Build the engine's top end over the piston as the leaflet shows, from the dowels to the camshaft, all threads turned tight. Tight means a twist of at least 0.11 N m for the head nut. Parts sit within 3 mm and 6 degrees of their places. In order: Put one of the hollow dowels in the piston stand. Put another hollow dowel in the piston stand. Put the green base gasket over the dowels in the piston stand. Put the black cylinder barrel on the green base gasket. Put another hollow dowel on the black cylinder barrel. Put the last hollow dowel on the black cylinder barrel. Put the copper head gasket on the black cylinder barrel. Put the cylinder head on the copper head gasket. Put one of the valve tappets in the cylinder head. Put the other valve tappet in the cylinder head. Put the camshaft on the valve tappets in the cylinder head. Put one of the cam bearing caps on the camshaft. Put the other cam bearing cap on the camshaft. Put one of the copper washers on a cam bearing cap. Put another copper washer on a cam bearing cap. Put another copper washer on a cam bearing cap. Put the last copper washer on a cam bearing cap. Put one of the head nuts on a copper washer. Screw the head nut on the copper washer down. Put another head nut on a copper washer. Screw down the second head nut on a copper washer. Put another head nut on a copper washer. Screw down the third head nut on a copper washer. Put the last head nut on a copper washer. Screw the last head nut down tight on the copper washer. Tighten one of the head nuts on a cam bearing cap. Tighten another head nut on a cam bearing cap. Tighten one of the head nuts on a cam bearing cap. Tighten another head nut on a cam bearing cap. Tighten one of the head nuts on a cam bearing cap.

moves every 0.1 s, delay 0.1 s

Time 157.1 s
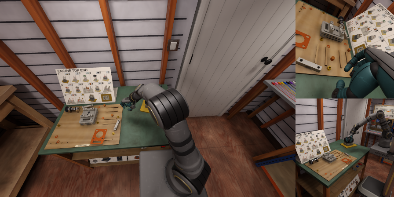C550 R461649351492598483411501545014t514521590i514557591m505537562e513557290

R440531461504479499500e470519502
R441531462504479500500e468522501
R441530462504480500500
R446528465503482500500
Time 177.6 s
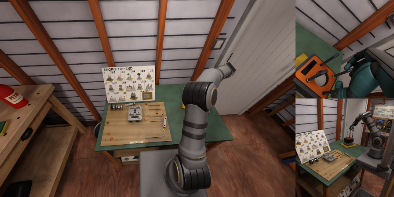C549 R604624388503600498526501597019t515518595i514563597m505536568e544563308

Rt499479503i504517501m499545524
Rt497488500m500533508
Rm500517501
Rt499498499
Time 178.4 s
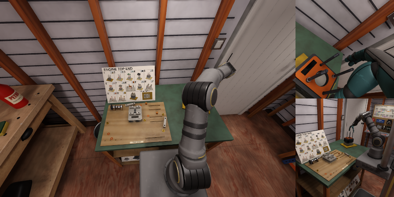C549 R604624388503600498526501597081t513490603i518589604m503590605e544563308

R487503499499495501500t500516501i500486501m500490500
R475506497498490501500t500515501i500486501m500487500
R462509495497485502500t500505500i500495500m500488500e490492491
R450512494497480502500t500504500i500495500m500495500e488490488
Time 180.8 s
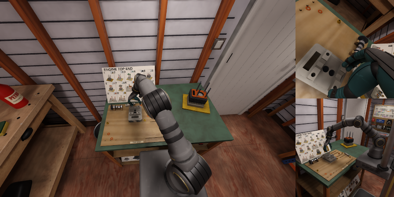C549 R479656370533594490406533502052t513507604i517572605m503572605e511572308

R475515496500489499500
R489514498
R498509500500499500500
hold
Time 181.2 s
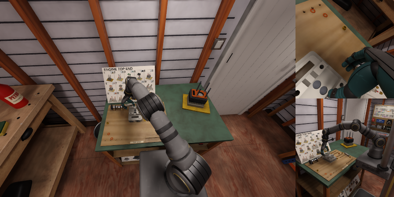C549 R470661369535593494407535490052t513507604i517572605m503572605e506580310

hold
hold
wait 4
R503505494
R504512489
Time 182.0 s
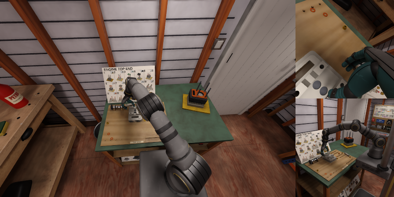C549 R470662369535593494407535490052t513507604i517572605m503572605e506581310

R504517485
R503518487
R502518491
R502518496
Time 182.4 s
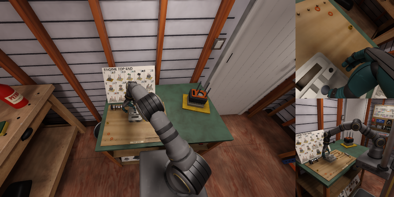C549 R471667364535593494407535490052t513507604i517572605m503572605e506579309

R501518499
R501516500
R501514500
R501510500
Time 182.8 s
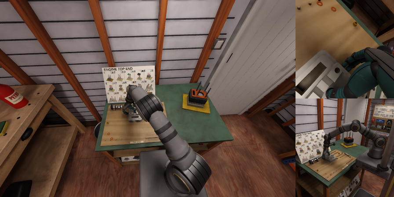C549 R471674364535593494407535490052t513507604i517572605m503572605e505581310

R501506500
hold
hold
Rt500503500i500497500m500497500
Rt500505500i500495500m500495500
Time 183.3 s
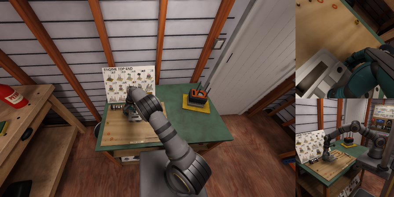C549 R471676364535593494407535490052t513507604i517572605m503572605e505583311

Ri500495500m500495500
Rt500505500i500495500m500495500
Ri500495500m500495500
Rt500505500i501500500m500501500
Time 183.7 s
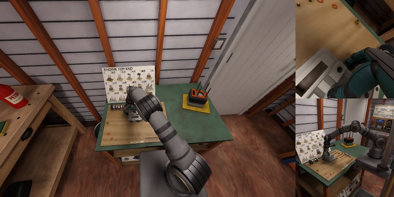C549 R470676364535593494407535490046t513508604i517566605m503566605e505583311

Ri500501500m500501500
hold
Rt500505500
Rt500506500
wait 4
Ri500497500m500498500
Rt501518498i500489499m500494499
Rt502529493i500482496m500490497
Rt502533491i500480495m500490497
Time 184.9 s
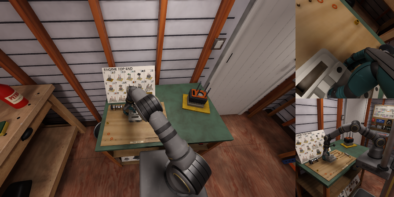C549 R470675364536593494407535490042t513511605i518565605m503566605e505583311

Rt502533490i499480495m500489497
Rt502533490i499480495
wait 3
R501498500
R501495500
R501491500
R501487500
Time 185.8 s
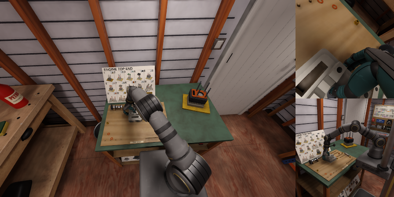C549 R471675364535593494407535490040t513513604i517565605m503565605e505582311

R501481500e499492494
R501477500
R500472500
R500473500
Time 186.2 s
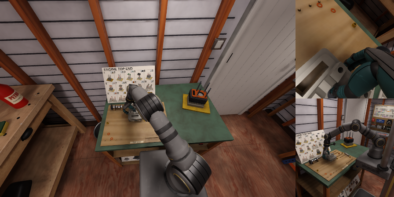C549 R471671364535594494407534490039t512513604i517565605m503565605e505580309

R500480500
hold
R500495500
hold
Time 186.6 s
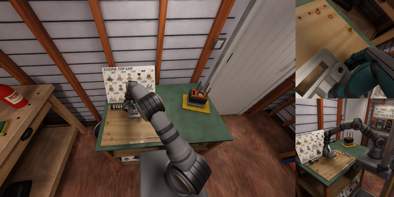C549 R471664364535594494406534490039t512513604i517565605m503565605e506577308

hold
B500499500
B500493500
B500481500
B500467500
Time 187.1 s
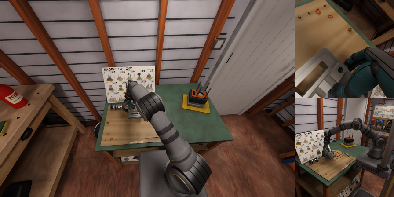C549 R471664364535594494407534490039t512513604i517565605m503565605e507577308

Rt504531490i500478494m501488497 B500455499
B500446499
B500439499
B500435500
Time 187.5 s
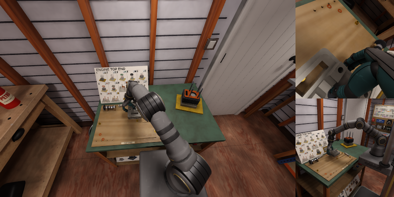C550 R473668364534594494406534491039t512513604i518565605m504565605e508581307

R501497499501500499500 B500435500
B500438500
B500443499
B500452499
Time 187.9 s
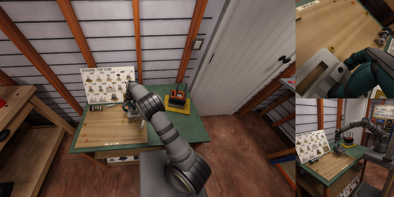C550 R468667360535594494406534490039t513513604i518565605m504565605e503579303

B500463500
B500476500
hold
hold
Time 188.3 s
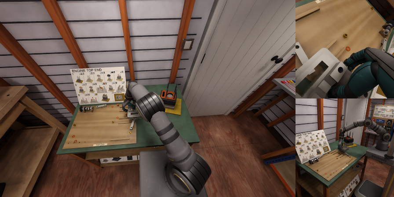C549 R469664364534594494406534491039t513513604i518565605m504565605e503576307

R498498500500500498500t505531490
hold
hold
hold
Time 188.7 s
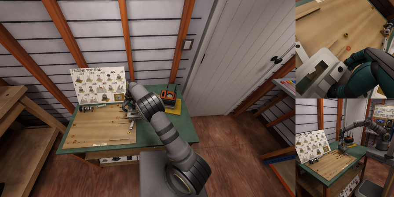C549 R469664364535593494407535491039t514513604i518565605m504565605e503576307

hold
R508489503500505499500
R516481507500511499500
R527469513501518499500t502531491
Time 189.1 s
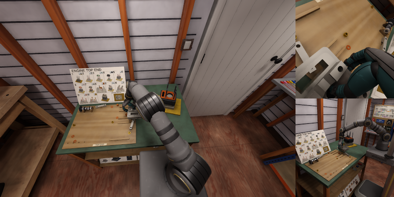C549 R470663364535593493407535493039t515513604i518565605m504565605e503576307

R534462516501523499500
R539456519501527499500
R542453520501530499500
R543452520501530499500
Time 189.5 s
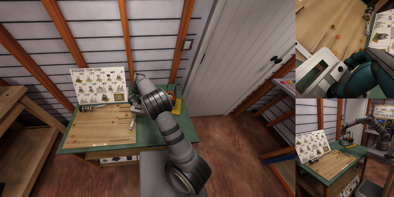C549 R481650370532593484408535520039t514513604i518565605m504565605e508569305

R543452520501530499500
R543452520501530499500
R543452521501530499500
R543452520501530499500
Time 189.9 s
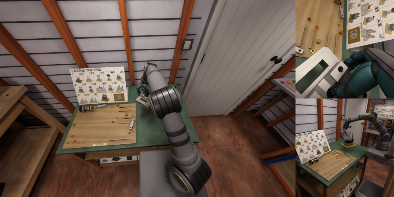C549 R496635377525594475422534553039t514513605i518565605m504565605e514563302

R543453520500530499500e508496500
R543456520500530499500e507499503
R543460520500530499500e507503507
R544472520500530499500
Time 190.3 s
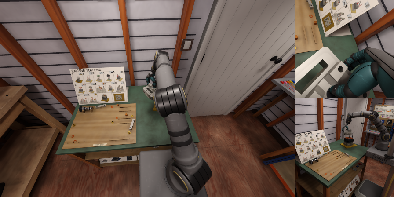C550 R506622384514594469447534577039t514513605i518565605m504565605e514563301

R545483520500530499500
R544493520500530498500
R544496519500531498500t501531490
R544498519500531499500
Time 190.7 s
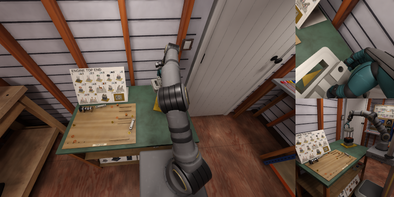C549 R525614390503594466478534591039t514513605i518565605m504565605e521563305

R543498518500530499500
R539498516500527499500
R532499513500522499500
R522503509500515499500
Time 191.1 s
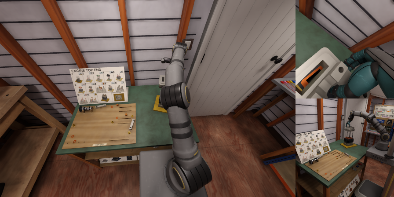C549 R539614397492594467512534593039t513514604i518565605m504565605e524567310

R512508504
R504507501
R501503499
R500499499499500501500
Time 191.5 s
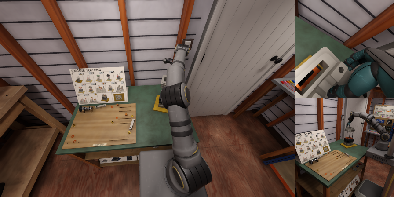C549 R543617399489594469521533592039t513514604i518565605m504565605e525569313

hold
hold
R500498499498500500500
R500498498498499499500
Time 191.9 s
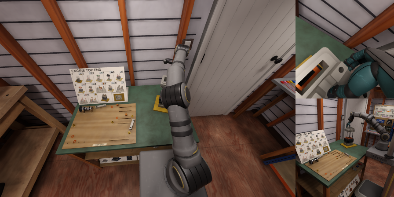C549 R543618399489594468521533592039t513514604i518565605m504565605e525570313

R501499498
R501500497499498499500
R501501498499499499500
R500502498
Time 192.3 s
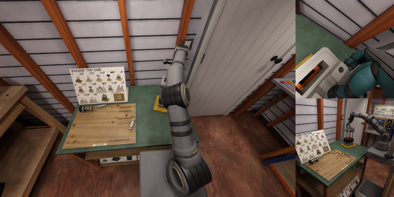C549 R543619398490594467520534592039t513514604i518565605m504565605e525570313

R500503499
R501503499
hold
hold
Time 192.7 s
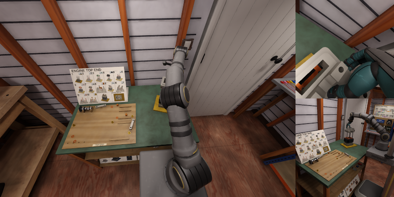C549 R543620398491594467520534592039t514514604i518565605m504565605e525570313

hold
hold
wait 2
R500497498
R499497497
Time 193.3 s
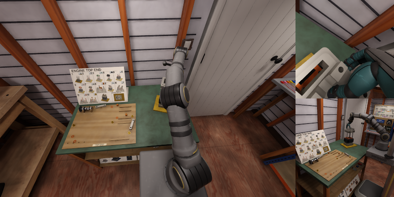C549 R543621398491594467520534592039t513514604i518565605m504565605e525570313

hold
hold
hold
R500505497
R500514497e494504501
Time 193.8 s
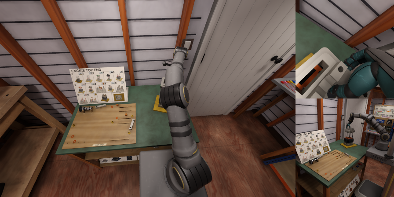C549 R543621398491594467521534592039t513514604i518566605m504566605e524569312

R500523498t503530491
R500527498
R499528498
R500527497
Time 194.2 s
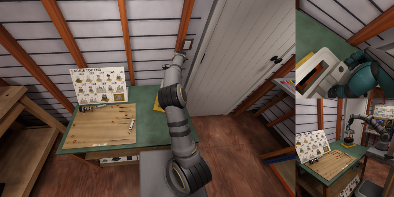C549 R543628398491594467521534592039t513514604i518566605m504566605e522571313

R499525497
R499524497
R499519498
R499513498
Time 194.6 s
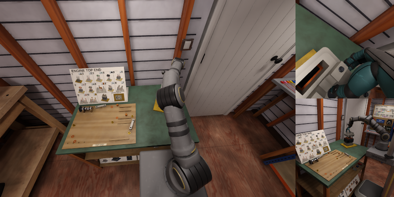C549 R543637398491594467520534592039t513514604i518566605m504566605e521573314

R499508498
R499506497
R499504497
hold
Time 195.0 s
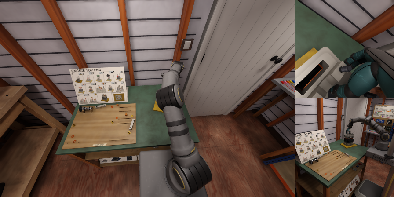C549 R543641398491594467521534592039t513514604i518566605m504566605e521574315

hold
hold
hold
R500500498
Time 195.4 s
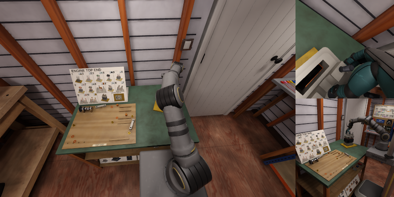C549 R543642398491594467521534592039t513515604i518566605m504566605e521574315

R500501498
hold
R499500498
hold
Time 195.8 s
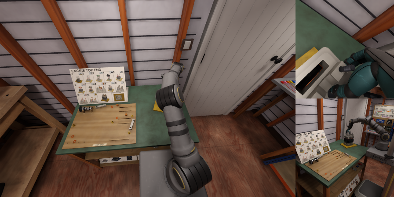C549 R543643398491594467520534592039t513515604i518566605m504566605e521574315

hold
Rt504529491
R500496499
hold
hold
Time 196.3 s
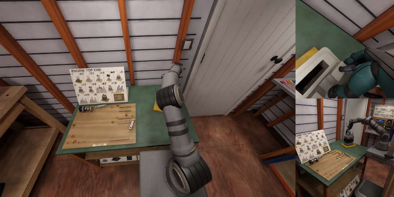C549 R543643398491594467520534592039t513514604i518566605m504566605e521574315

R500497499
hold
R500497499
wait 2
Rt504528492
R500499499500500500500t502514497i499489498m500494499
Rt500499500i500501500m500500501
Rm500501500
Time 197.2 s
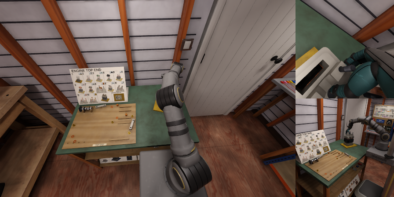C549 R543643398491594467520534592040t514514604i518566605m504566605e521574315

Rt500499500i500501500m500501500
Rt500499500i500501500m500502499
Rt500497500i500503500m500503500
Rt500492500i500507500m500507500
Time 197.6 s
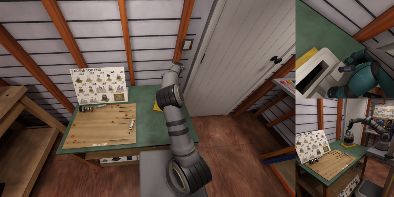C549 R543643398491594467520534592045t513511605i518569605m504569605e521574316

Rt500494500m500504500
Rt500497500i500502500m500501500
Ri500498500m500498500
Ri500497500
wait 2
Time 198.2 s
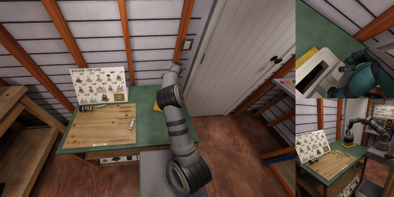C549 R543643398491594467520534592053t513507605i518572605m504572606e521574316

hold
hold
R501500501t500500499
Rt500501500
Rt500501500
Rt500500501
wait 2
R501499500
R500495499
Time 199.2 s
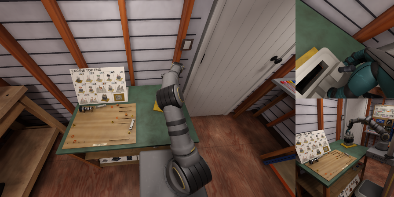C549 R543643398491594467520534592053t513507605i518572605m504572606e521575316

R499491498
R499485498
R500480499
R500472500
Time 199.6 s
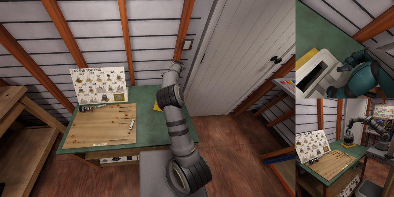C549 R543640398491594467520534592053t513507605i518572605m504572606e521574315

R501466500
R501462500
R501462500
R501467500
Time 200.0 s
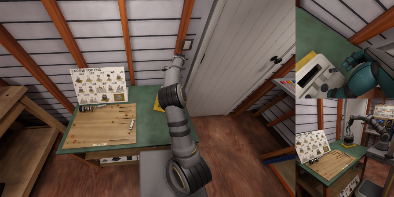C549 R543628398491594467520534592053t513507605i518572605m504572606e523571314

R501475500
R501485500
R500493500
hold
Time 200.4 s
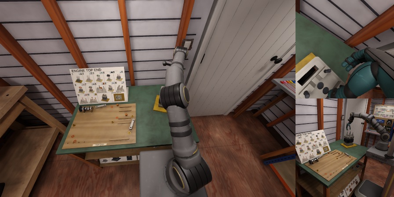C549 R543620398491594467520534592053t513507605i518572605m504572606e524570313

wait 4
Rm500499499
Rt500496500i499505501m500490497
Rt500490500i497511500m500475484
Rt500485499i495514499m501469469
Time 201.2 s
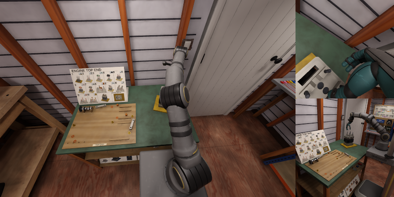C549 R543620398491594467520534592053t513505605i517575606m504566603e524570313

Rt500487498i496511498m502477466
Rt500492498m501489476
hold
Rm500498494
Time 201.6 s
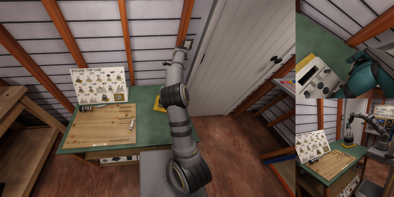C549 R543620398491594467520534592060t512491604i513589604m505537567e524570313

Rm500500496
R496500498500497500500t500510501i500495501
R487502495501493500500t500516501i500489501
R474506491503486500500t500515501i500489501
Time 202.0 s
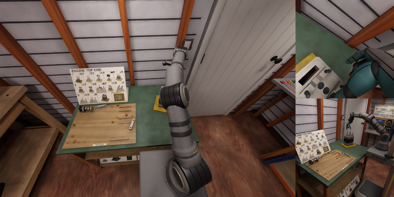C549 R542620398492594467519534592054t513495604i513585605m505537563e524569313

R462511487505480500500t500512500i500488500
R452518483506474500500t500513500i500487500e482483475
R445526480506470500500t500513500i500488500
R441531479506468500500t500505500i500488500
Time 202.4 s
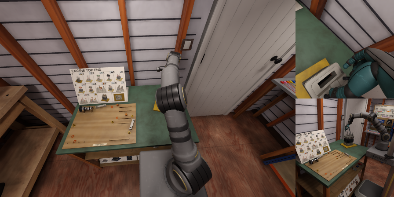C549 R528625393500596471495529596028t513512605i513569605m505537563e520564306

R440534478507467501500t500501500i499495500
R439534477507467502500t500501500i499495500
R439534477507467503500t500503500i500498500
R440534478506467504500i501495499
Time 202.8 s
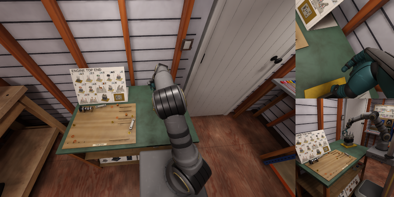C549 R507637386508598481458521588020t512516605i512561605m505537562e516560299

R440534478506467505500t501511498i502488498m500500498
R441534478505466505500t500503500i500498500m501500500e496508509
R440534478505466506500t500499500i499503501m500500501e494512512
R441535478504467506500i499506501m500500501
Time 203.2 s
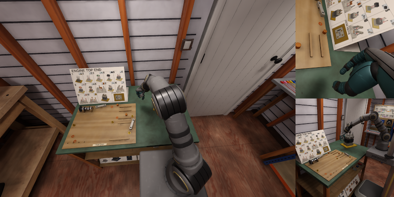C549 R486649378509599492425512565011t513523604i514555605m505537562e516560300

R442534479504468507500
R448530481503470506500
R455526483502474506500
R467522488501481504500
